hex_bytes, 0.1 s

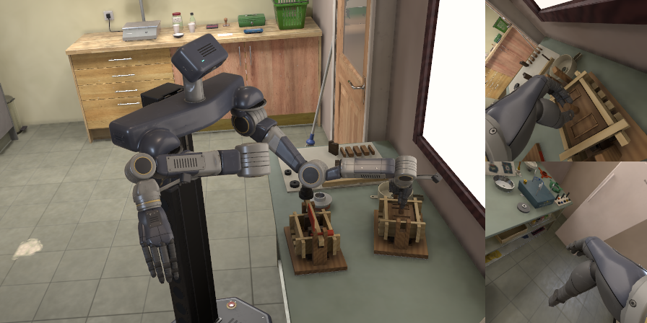R -235 757 911, 0 100 0, 34 0 -94, 96, tips 15 -12 123, 21 106 124, 4 106 125, -13 107 122, -28 104 102. L 511 984 1432, -3 100 1, -28 0 -96, 11, tips 15 -34 124, 23 -60 125, 6 -60 125, -10 -43 56, -22 -41 51. Base. Camera 1908, -3 48 88, 100 7 0

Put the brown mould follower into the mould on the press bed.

8008008008008008000008008008008008008008008008008008008008008008008067FA856800800800FFF800800800800800800800800800800800800800800800800800800
